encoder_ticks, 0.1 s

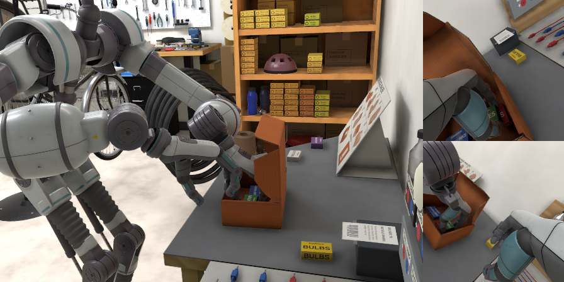R joints 43 75 -22 118 77 -41 -1, 658 -349 176, 22 15 -96, 80 53 26, 50, tips 21 23 153, 29 93 155, 6 93 154. L joints 77 12 -71 101 17 -100 79, 682 -145 47, 0 0 -100, -99 -15 0, 33, tips 21 -27 153, 30 -80 156, 5 -81 154. Torso joints 460. Base. Camera 993 -1142 591, -36 87 -32, 93 37 -6
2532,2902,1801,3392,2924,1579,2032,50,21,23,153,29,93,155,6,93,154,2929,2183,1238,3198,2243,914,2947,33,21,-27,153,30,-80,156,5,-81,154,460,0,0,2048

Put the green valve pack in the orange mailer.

2532,2902,1800,3391,2924,1579,2031,50,21,23,153,29,93,155,6,92,154,2926,2185,1238,3197,2241,916,2947,34,21,-27,153,30,-81,156,5,-82,155,460,0,0,2048
